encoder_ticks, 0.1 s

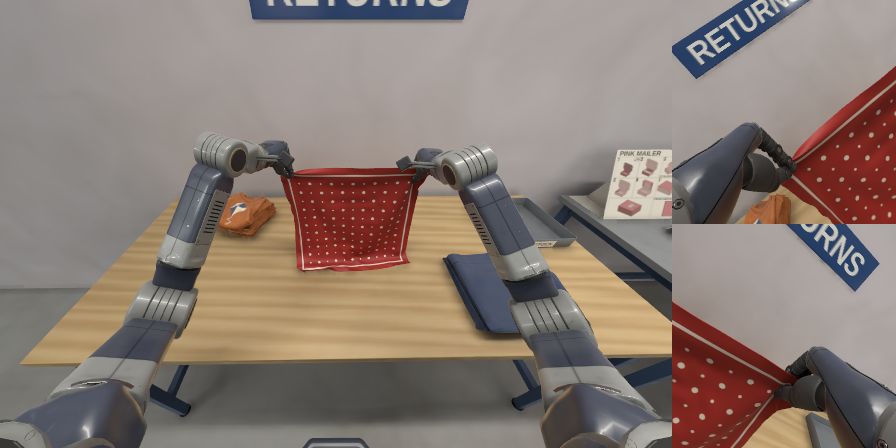R joints 32 68 -44 86 25 -73 30, 684 -226 1151, 45 1 -89, 89 -8 45, 0, tips 17 46 125, 26 52 126, 6 46 125, -10 43 56, -22 41 51. L joints 20 67 -33 82 32 -72 14, 687 132 1168, 43 -16 -89, -87 19 -45, 0, tips 12 -43 124, 23 -43 123, 8 -54 127, -10 -43 56, -22 -42 51. Torso joints 594. Base. Head 0 40. Camera 120 0 1464, 76 0 -65, 0 -100 0
2416,2819,1545,3025,2331,1220,2387,0,17,46,125,26,52,126,6,46,125,-10,43,56,-22,41,51,2280,2810,1668,2975,2415,1234,2207,0,12,-43,124,23,-43,123,8,-54,127,-10,-43,56,-22,-42,51,594,0,0,2048,2047,2505

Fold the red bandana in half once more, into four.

2407,2805,1541,2989,2318,1271,2378,0,21,87,100,16,27,114,3,28,112,-10,43,56,-21,41,51,2269,2802,1669,2931,2411,1282,2190,0,18,-63,116,20,-38,121,6,-41,120,-10,-43,56,-22,-42,50,594,0,0,2048,2047,2505
